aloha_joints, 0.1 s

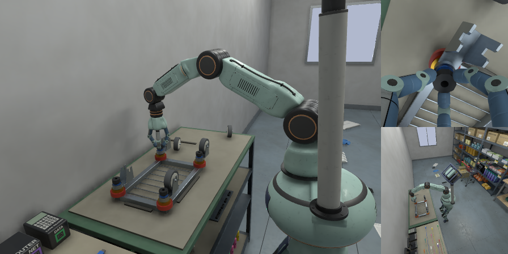R joints 12 51 64 1 59 169, 618 -138 104, -1 0 -100, -100 3 1, 26, tips 0 -20 147, 18 11 146, -19 10 147. Torso joints 301. Base. Camera 15 852 607, 38 -86 -34, -92 -39 -4
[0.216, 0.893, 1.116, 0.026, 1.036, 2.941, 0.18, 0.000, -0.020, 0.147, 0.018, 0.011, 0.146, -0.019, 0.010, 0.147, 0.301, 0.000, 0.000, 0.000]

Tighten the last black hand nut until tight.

[0.216, 0.891, 1.116, 0.025, 1.039, 2.937, 0.09, 0.000, -0.020, 0.146, 0.017, 0.011, 0.145, -0.018, 0.009, 0.146, 0.301, 0.000, 0.000, 0.000]
